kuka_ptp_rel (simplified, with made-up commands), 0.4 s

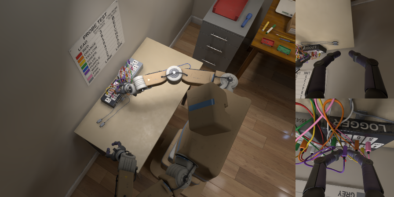R joints 91 -13 -105 38 -55 -26 46, 648 -50 92, 70 -6 -71, -1 99 -10, 7, tips 0 -12 145, 0 12 146. L joints 130 67 -125 140 -56 -28 55, 427 319 165, 67 -12 -73, 17 98 -1, 20, tips 0 18 146, 0 -18 147. Torso joints 451. Base. Camera 83 431 1389, 24 -36 -90, -85 -53 -2

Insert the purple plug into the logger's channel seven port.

R: PTP_REL {A1 0.15, A2 0.68, A3 0.15, A4 1.36, A5 -0.29, A6 -0.48, A7 0.54}
R: GRIP(0.0)
L: GRIP(19.5)
